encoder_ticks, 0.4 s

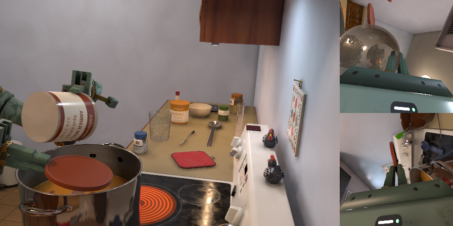R joints 123 70 -106 122 53 -50 -9, 577 -281 361, 95 19 -26, -25 -4 -97, 9. L joints 68 7 -32 92 -109 49 61, 550 -79 445, 28 -95 17, 6 19 98, 8. Torso joints 370. Base. Camera 914 -835 635, -17 95 -27, 98 19 4
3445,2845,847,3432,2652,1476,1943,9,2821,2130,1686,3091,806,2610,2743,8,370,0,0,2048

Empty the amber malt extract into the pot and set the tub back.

3445,2846,847,3432,2652,1477,1943,0,3007,2136,1529,3008,731,2746,2703,0,370,0,0,2048
